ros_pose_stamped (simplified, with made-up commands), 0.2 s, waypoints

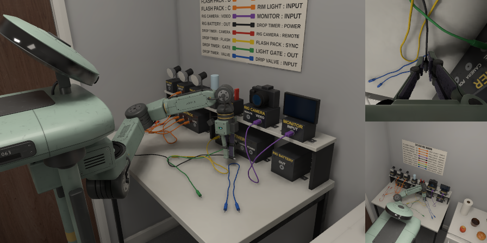R 718 -2 55, -4 -12 -99, 96 28 -8, 9. Base. Camera 4 -787 630, 50 78 -37, 83 -56 -6
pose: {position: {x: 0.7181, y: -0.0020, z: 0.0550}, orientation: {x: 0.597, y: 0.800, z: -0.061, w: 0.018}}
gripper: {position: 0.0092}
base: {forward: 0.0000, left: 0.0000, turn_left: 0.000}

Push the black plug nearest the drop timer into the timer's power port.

pose: {position: {x: 0.7296, y: -0.0269, z: 0.0654}, orientation: {x: 0.302, y: 0.950, z: -0.078, w: 0.026}}
gripper: {position: 0.0000}
base: {forward: 0.0004, left: 0.0002, turn_left: 0.000}
